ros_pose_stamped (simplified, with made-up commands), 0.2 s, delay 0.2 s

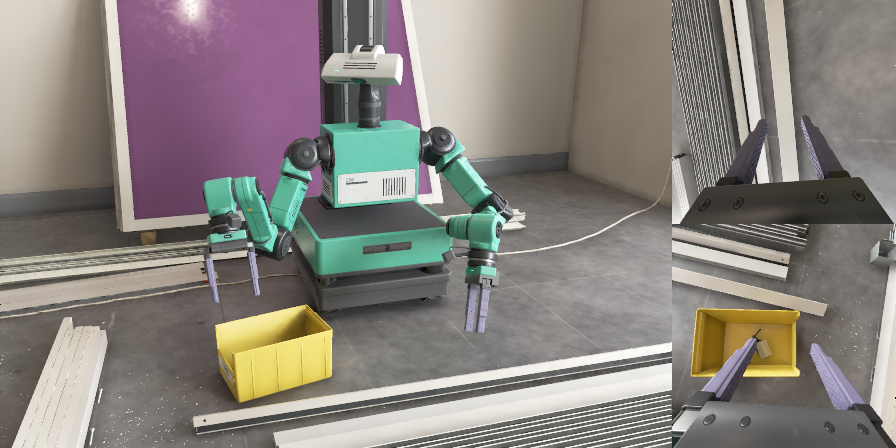R 441 -431 220, 44 6 -90, 13 -99 0, 80. L 559 93 121, 38 -26 -89, -92 2 -40, 50. Camera 1699 -516 791, -92 23 -31, 25 97 -2
right_pose: {position: {x: 0.4411, y: -0.4312, z: 0.2205}, orientation: {x: -0.972, y: -0.064, z: -0.226, w: 0.015}}
right_gripper: {position: 0.0800}
left_pose: {position: {x: 0.5591, y: 0.0928, z: 0.1213}, orientation: {x: -0.660, y: 0.712, z: -0.232, w: 0.051}}
left_gripper: {position: 0.0499}

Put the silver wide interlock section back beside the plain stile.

right_pose: {position: {x: 0.4413, y: -0.4307, z: 0.2200}, orientation: {x: -0.972, y: -0.064, z: -0.226, w: 0.014}}
left_pose: {position: {x: 0.5859, y: 0.0662, z: 0.0664}, orientation: {x: -0.660, y: 0.711, z: -0.236, w: 0.053}}
